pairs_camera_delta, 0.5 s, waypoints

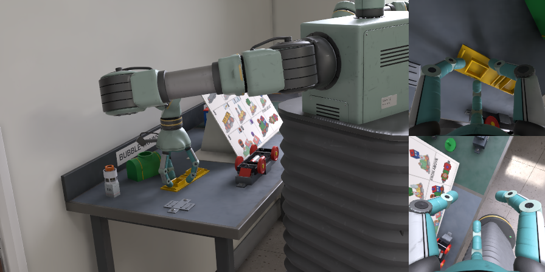R 397 -185 1769, -11 73 67, 80 47 -38, 74, tips 0 -45 147, 39 22 147, -39 22 146. L -77 119 1504, 7 95 29, -45 -23 86, 48, tips 0 32 147, 28 -16 146, -28 -16 147. Base. Camera 566, -7 -95 -29

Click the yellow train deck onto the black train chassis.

R: position x=+0 y=+0 z=+0 grip=+1 thumb thumb_x=+0 thumb_y=+0 thumb_z=+0 index index_x=+0 index_y=+0 index_z=+0 middle middle_x=+0 middle_y=+0 middle_z=+0 | L: position x=+0 y=+3 z=+1 rotation rx=+0.1 ry=-0.1 rz=+0.1 grip=-17 thumb thumb_x=+0 thumb_y=-7 thumb_z=-2 index index_x=-7 index_y=+3 index_z=-2 middle middle_x=+8 middle_y=+4 middle_z=-3 | base forward=+0 left=+0 turn_left=+0.0
